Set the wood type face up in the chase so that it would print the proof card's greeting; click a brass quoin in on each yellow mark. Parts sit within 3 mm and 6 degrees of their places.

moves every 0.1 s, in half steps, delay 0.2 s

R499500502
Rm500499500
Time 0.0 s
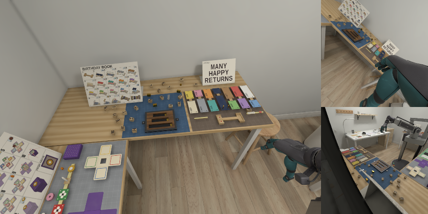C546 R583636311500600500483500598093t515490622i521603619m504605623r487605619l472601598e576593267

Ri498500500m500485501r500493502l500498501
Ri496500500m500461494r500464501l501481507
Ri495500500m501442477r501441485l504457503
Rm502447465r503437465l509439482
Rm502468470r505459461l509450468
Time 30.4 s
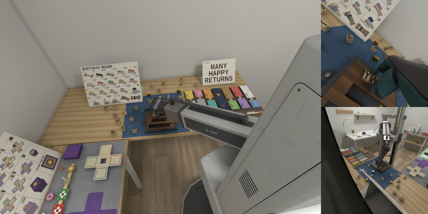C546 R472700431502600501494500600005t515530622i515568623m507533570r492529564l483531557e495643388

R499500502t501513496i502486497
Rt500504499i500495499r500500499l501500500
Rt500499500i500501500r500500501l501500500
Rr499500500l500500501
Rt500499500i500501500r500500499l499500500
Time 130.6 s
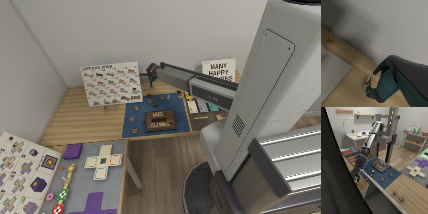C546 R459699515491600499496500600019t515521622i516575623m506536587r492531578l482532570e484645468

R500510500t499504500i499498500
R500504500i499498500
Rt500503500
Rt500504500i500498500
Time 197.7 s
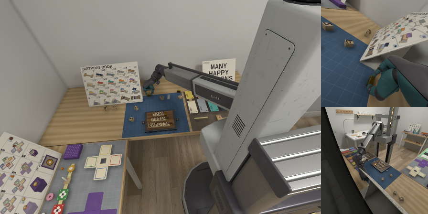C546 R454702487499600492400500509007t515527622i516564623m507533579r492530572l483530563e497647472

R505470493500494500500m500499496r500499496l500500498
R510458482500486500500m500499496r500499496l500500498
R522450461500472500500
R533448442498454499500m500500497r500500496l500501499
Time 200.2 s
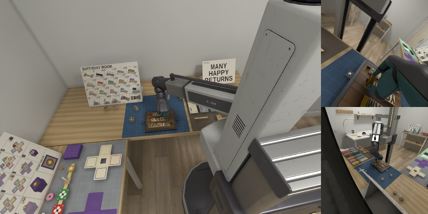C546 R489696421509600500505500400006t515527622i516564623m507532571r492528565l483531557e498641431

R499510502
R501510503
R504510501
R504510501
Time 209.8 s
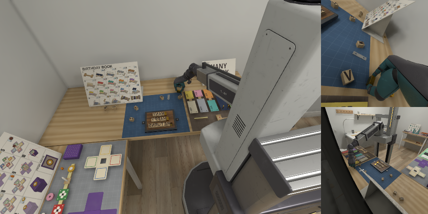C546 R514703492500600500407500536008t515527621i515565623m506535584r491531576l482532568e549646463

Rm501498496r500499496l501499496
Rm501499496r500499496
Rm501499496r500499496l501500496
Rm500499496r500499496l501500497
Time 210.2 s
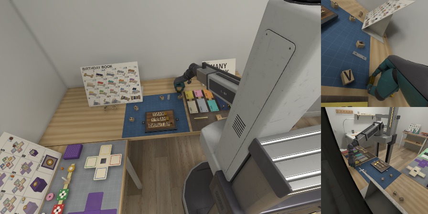C546 R514703492500600500407500536007t515528622i516565623m507533580r492530573l483530564e549646463

R499494502m500499496r500499496l501500497
R500484500m500499496r500499496l500500498
R500472494500494500500m500499496r500500496l500500498
R498462482500486500500
R492452461500472500500m500500497r500500497l500501499
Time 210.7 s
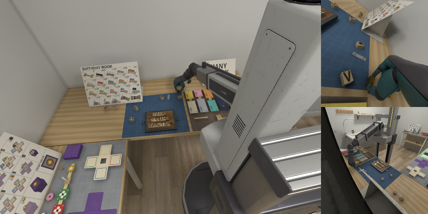C546 R514701492500600500407500536006t515528622i516565623m507532575r492528568l484530559e548644463

R486450438500456500500
R482458413500440500500m500501498r500500497
R478468395497426501500
R474480387497420501500
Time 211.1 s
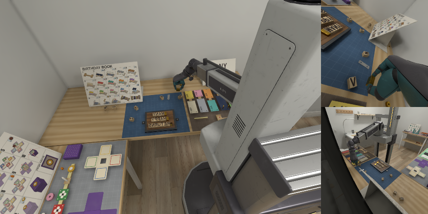C546 R512691484501600501401500515006t515528622i516565623m507532571r492528566l483531557e548636459

R473488383497416501500
R473494383496416499500
R475500385496418499500
R473504383497416501500
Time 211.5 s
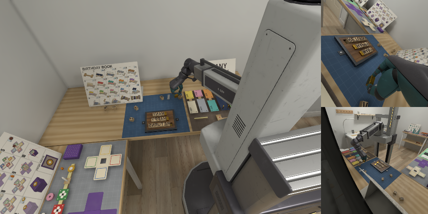C546 R506686459500600502410501457006t515528622i516565623m507532570r492528564l483531557e540631450

R475510383497416501500
R475518385496418499500
R476524392496424499500t503517494l501500500
R481528410496438501500
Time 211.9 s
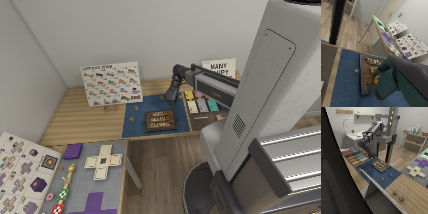C546 R500687432500600502453501412006t515528622i516565623m507532570r492528564l483531557e524632437

R486528431497452501500
R493522459498470499500
R497514480498484499500
R499508496
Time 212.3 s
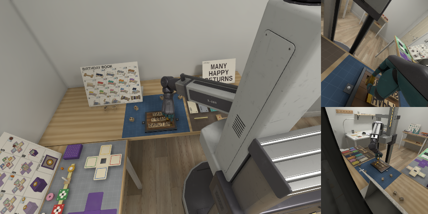C546 R496693412500600501499501400006t516528621i516565623m507532570r492528564l483531556e510637423

hold
hold
hold
R499500502
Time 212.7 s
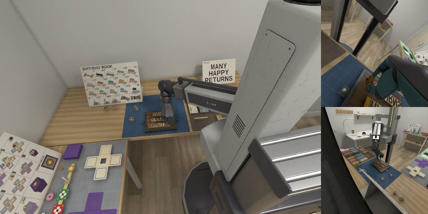C546 R495695410500600500506500400006t516528621i516565623m507532570r492528564l483531556e508639420

R497506501
R497510501
R499510502
R501508503499502502500
R501508503
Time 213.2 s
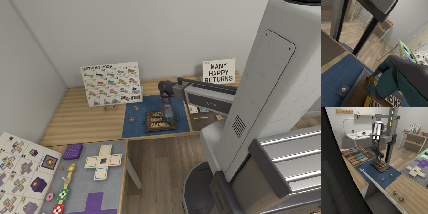C546 R495697409500600500506500400006t516528621i516565623m507532570r492528564l483531556e507640421

R501510503500500500500
R502512501
R504510501
R504506501
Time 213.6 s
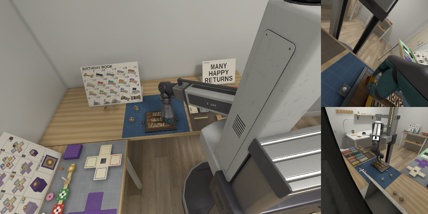C546 R495699410500600500505500400006t516528621i516565623m507532570r492528564l483531556e508642421

R501504503
hold
hold
R502498501
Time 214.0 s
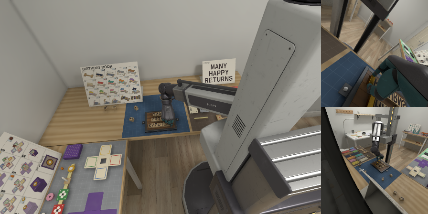C546 R495701410500600500505500400006t517528621i516565623m507532570r492528564l483531556e508643421

hold
hold
Rt501512496i501487497
R501498503t500504499i500496499
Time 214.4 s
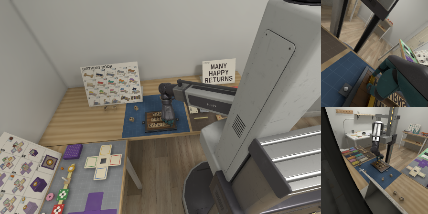C546 R495701410500600500505500400006t517528621i516565623m507532570r492528564l483531556e508643421

Rt500499500i500501500r500500499
Rr500500499
Rt500499500i500501500r499500500
Ri500501500r499500500
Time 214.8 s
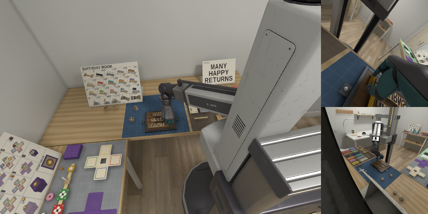C546 R495700410500600500505500400008t517526622i516567623m507532570r492528564l483531556e508643421

R502498501t500498500i500502500r499500500
Rr501500500
hold
Rr500500499
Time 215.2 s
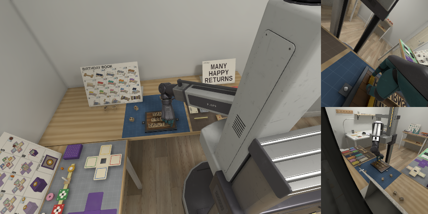C546 R495700409500600500505500400010t517525622i516568623m507532570r492528565l483531556e508643421

Rm500500501r499500500l500500501
Rt499500500i499501500m500502505r499501505l499500502
Ri499502500m500502507l499500508
R502496501m499502512r499503507l500499509
R502492501t499499500m499502509r500502508l500501510
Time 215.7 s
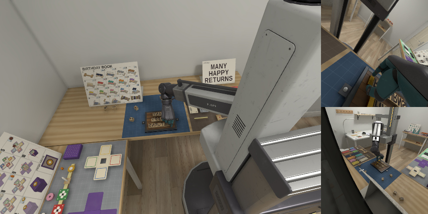C546 R495700409500600500505500400012t517524622i516569623m507533572r492528566l483531557e508643421

R501488503m499502505r500501503l500500505
R501484503m500501503r500501503
R500482506502500501500m500501503r500500502l500501502
R500482513506500500500
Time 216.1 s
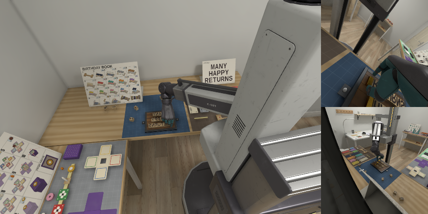C546 R495698409500600500505500400015t515523622i515571623m506536583r492531575l482531567e508641420

R500488519511500500500m500501502r500500502l500501502
R500498525515500501500m500500502l500501502
R500504523515500501500
R502504518513500500500m500500501
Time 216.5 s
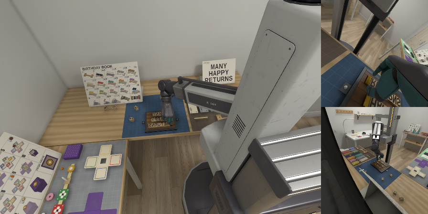C546 R495695412500600506505506400016t515523622i515571623m506536586r492531577l482532569e508637420

R500506511
R500508506
R501510504
R501510503
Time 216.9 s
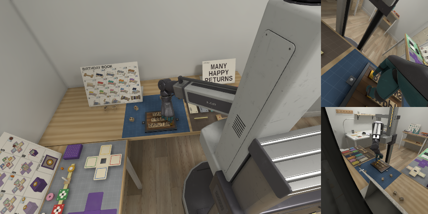C546 R495696416499599513505513401015t515523622i515571623m506536587r492531578l482532570e508637420

R502510501i500501500
R501514503
R501516504
R501518504
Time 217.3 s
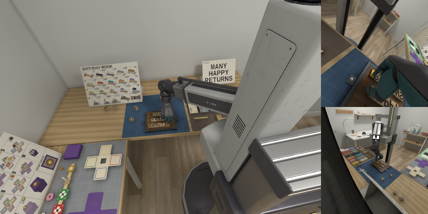C546 R494698416499599513505513401015t515523622i515570623m506536587r492531578l482532570e508638420

Ri500504500
hold
Ri500505501
Ri500506501
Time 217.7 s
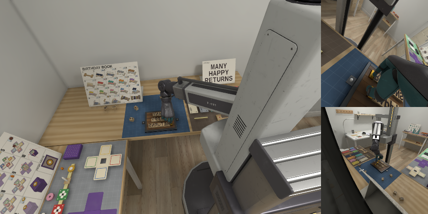C546 R494698415500599512505512401015t515523622i515569622m506536587r492531578l482532570e507639421

hold
R501514504i500507500
R501510504
R501500504i500508500
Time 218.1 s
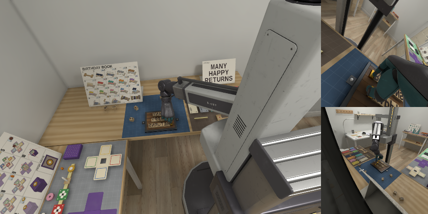C546 R494698416500599512505512401015t515523622i515569623m506536587r492531578l482532570e507639421

R501490503t500498500i500509500
R503474499t500495500i500511500
R504458495t500492500i500507500
R503444486497500501500t500489500i500506500
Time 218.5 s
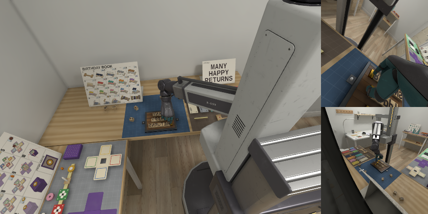C546 R494695416499599513505513401021t515522622i515579623m506536587r492531578l482532570e508636420

R504434476492500499500t500488500i500506499
R503424467488500498500t500489500i500507499
R502418458487500500500
R503424461487500500500
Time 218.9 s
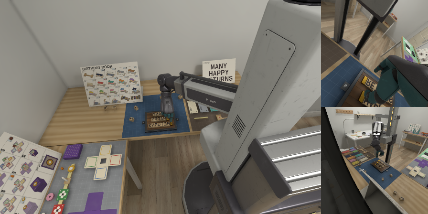C546 R495683411500600510505510401036t515510622i515586623m506536587r492531578l482532570e509628418

R504436465488500498500i500501500
R502456477490500499500
R502474488
R501488496
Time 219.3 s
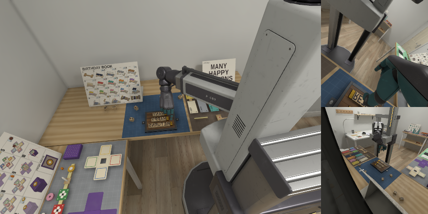C546 R495667402500600502505502400043t515505622i515590622m506536587r492531578l482532570e509616413

hold
hold
hold
hold
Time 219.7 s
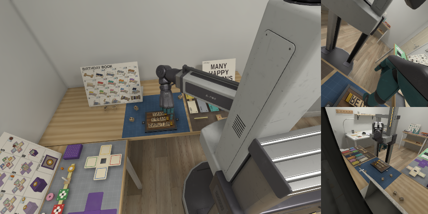C546 R495665401500600501505501400043t515505622i515590622m506536587r492531578l482532570e509614412

hold
hold
hold
hold
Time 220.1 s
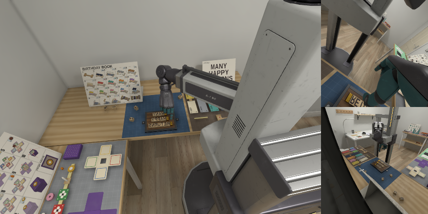C546 R495665401500600500505500400043t515505622i515590622m506536587r492531578l482532570e509614413

hold
hold
hold
hold
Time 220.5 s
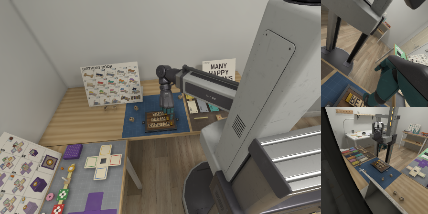C546 R495665401500600500505500400043t515505622i515590622m506536587r492531578l482532570e509614413

done
